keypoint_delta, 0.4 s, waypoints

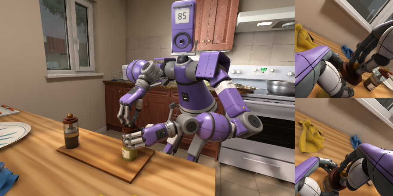R -55 208 512, -3 100 -3, -75 -4 -66, 9, tips 10 36 123, 25 58 125, 3 61 125, -10 43 56. L -57 256 508, -85 33 42, 45 2 89, 51, tips 16 -13 124, 22 -78 125, 5 -79 125, -11 -77 122. Base. Camera 368, 1 21 98, 100 -3 0

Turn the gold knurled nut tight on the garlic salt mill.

R498498500494500494506500506t519534482i495483492m502482491r500500500 L501507501493501485507503511t496460489i499524494m500513498r500506499 B500500500
